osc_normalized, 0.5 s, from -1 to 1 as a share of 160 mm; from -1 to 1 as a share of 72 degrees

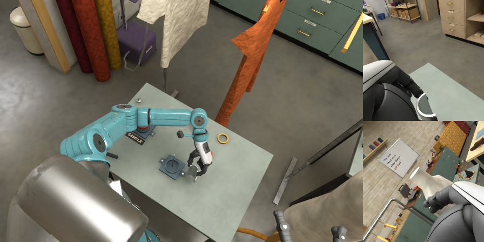R 427 -103 744, 46 89 0, 88 -46 -15, 96, tips 15 -12 123, 21 106 124, 4 106 125. L 390 226 151, -40 -21 -89, -48 88 0, 20, tips 15 -23 124, 15 -71 125, 6 -45 63. Base. Camera 149 -106 1247, 20 45 -87, 96 -27 8

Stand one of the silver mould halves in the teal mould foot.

[0.000, 0.000, 0.000, 0.000, 0.000, 0.000, -1.00, 0.000, 0.000, 0.000, 0.000, 0.000, 0.000, 0.000, 0.000, 0.000, -0.055, 0.089, 0.007, -0.002, -0.009, -0.286, 0.90, 0.000, 0.000, 0.000, 0.000, 0.000, 0.000, 0.000, 0.000, 0.000, 0.000, 0.000, 0.000]
